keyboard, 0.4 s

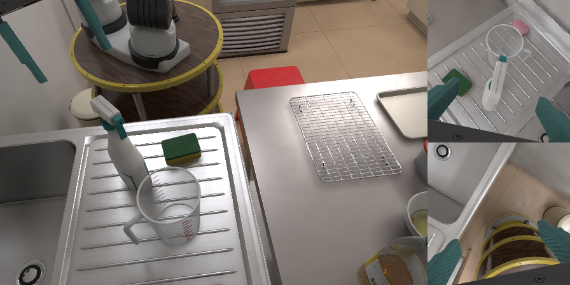R -565 373 605, 0 100 0, -79 0 62, 110. L -247 309 424, 35 87 -35, -71 0 -70, 110. Camera 750, -2 79 61, 100 3 0

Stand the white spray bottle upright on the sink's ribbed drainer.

esc
